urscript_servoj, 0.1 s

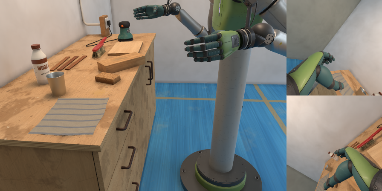R joints -2 22 -3 138 40 -42 80, 471 -115 483, 37 93 -3, 93 -37 3, 96, tips 15 -12 123, 21 106 124, 4 106 125, -13 107 122, -28 104 102. L joints -47 13 63 139 59 -25 70, 299 517 466, 96 -24 -17, -27 -95 -15, 82, tips 15 2 124, 21 -95 126, 4 -95 125, -12 -96 122, -28 -96 106. Camera 395 1205 646, 8 -89 -45, -100 -6 -5
servoj([-0.0307, 0.3866, -0.0502, 2.4080, 0.7026, -0.7326, 1.3901]) # right
rq_move(0) # right
set_thumb([0.015, -0.012, 0.123]) # right
set_index([0.021, 0.106, 0.124]) # right
set_middle([0.004, 0.106, 0.125]) # right
set_ring([-0.013, 0.107, 0.122]) # right
set_little([-0.028, 0.104, 0.102]) # right
servoj([-0.8133, 0.2206, 1.1002, 2.4307, 1.0229, -0.4412, 1.2196]) # left
rq_move(38) # left
set_thumb([0.015, 0.002, 0.124]) # left
set_index([0.021, -0.095, 0.126]) # left
set_middle([0.004, -0.095, 0.125]) # left
set_ring([-0.012, -0.096, 0.122]) # left
set_little([-0.028, -0.096, 0.106]) # left

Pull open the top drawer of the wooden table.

servoj([-0.8095, 0.2546, 0.9491, 2.3606, 0.9797, -0.2893, 1.0616]) # left
rq_move(94) # left
set_thumb([0.015, -0.010, 0.124]) # left
set_index([0.021, -0.084, 0.126]) # left
set_middle([0.004, -0.083, 0.125]) # left
set_ring([-0.013, -0.084, 0.122]) # left
set_little([-0.027, -0.091, 0.109]) # left
